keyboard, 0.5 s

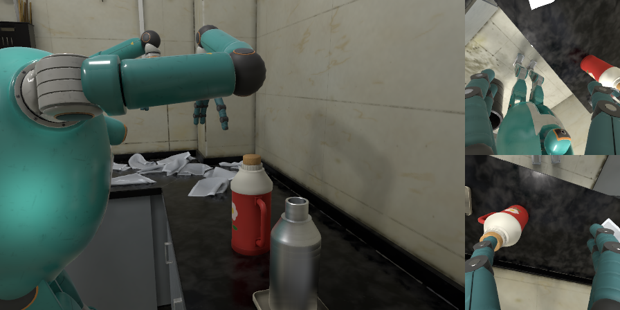R -63 117 951, 0 100 0, -56 0 83, 126, tips 0 -75 146, 12 74 147, -12 74 147. L -270 74 1207, 14 96 -25, 88 -24 -41, 126, tips 0 75 145, 12 -74 147, -12 -74 147. Base. Camera 471, 0 22 97, 100 0 0

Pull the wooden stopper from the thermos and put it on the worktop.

L> d37 f8 s48 i7 e6 j4
